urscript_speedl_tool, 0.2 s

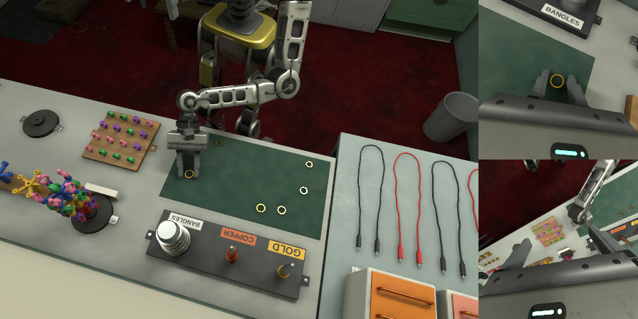R -184 359 570, 0 100 0, 86 0 -51, 110. L -143 744 360, -4 71 -71, -100 0 6, 36. Base. Camera 759, 1 88 48, 100 -1 0

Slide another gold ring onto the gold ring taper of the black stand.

speedl(in_tool([0.000, 0.000, 0.000, 0.00, 0.00, 0.00]), a=5) # right
rq_move(0) # right
speedl(in_tool([0.000, 0.000, 0.000, 0.00, 0.00, 0.00]), a=5) # left
rq_move(255) # left
set_base([0.000, 0.000, 0.00])
